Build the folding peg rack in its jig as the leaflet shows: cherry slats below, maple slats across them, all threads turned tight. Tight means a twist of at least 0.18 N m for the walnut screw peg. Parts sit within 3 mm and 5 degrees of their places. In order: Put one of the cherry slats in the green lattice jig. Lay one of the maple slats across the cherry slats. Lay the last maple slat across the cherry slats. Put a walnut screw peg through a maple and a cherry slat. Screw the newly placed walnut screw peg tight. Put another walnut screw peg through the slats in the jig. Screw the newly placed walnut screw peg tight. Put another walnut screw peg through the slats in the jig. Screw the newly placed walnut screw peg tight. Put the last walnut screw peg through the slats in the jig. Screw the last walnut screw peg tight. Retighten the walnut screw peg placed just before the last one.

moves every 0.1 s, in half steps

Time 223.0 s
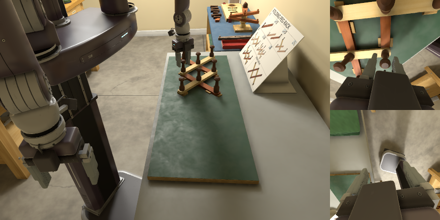C538 R442606326500600501400500495094e436480339 L513638517499600500411499455042e506511512

L509410482500488500500
L532430451500454500500
L556464420500416500500
L566496406500400500500
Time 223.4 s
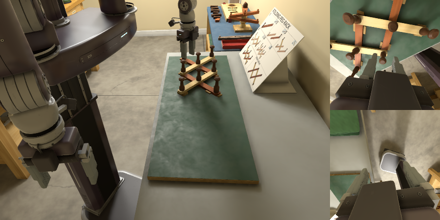C538 R442606326500600500400500495094e436480339 L520624507500600501432500427042e512497503

L565520408498404499500
L542560439496434499500
L513588475498468499500
L500578494
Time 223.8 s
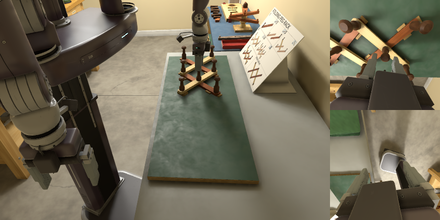C538 R443606326500600501400500495094e436480339 L530633494498600501474500403042e521509492

L496550499499498498500
L496522499
L498506499
L500500500
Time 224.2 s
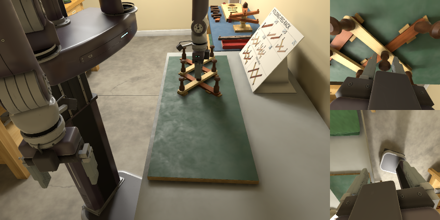C538 R442606326500600501400500495094e436480339 L530643494499600500476500403042e521516492

hold
hold
hold
hold
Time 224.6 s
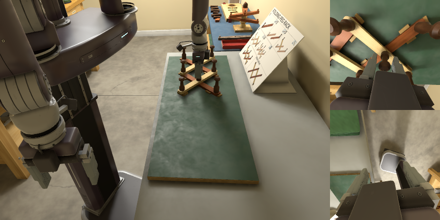C538 R442606326500600501400500495094e436480339 L530643494499600500476500403042e521516492

L498498499500502500460
L498498499500504500460
L498498499500506500460
L498498499500508500490
